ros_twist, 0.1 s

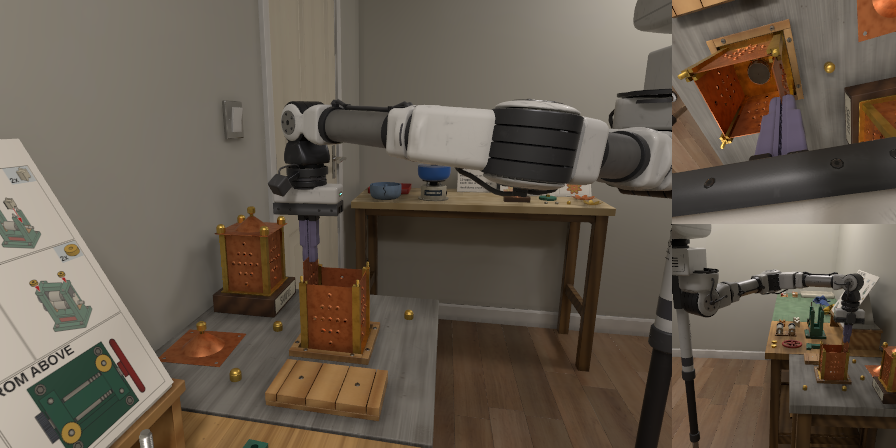R 784 91 963, 0 0 -100, 100 1 0, 0. Base. Camera 557 794 1188, 24 -94 -23, -97 -24 -2

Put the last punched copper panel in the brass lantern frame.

twist: {linear: {x: -0.004, y: -0.001, z: -0.112}, angular: {x: 0.00, y: 0.00, z: 0.00}}
gripper: {position: 0.000}
cmd_vel: {linear: {x: 0.000, y: 0.000}, angular: {z: 0.00}}
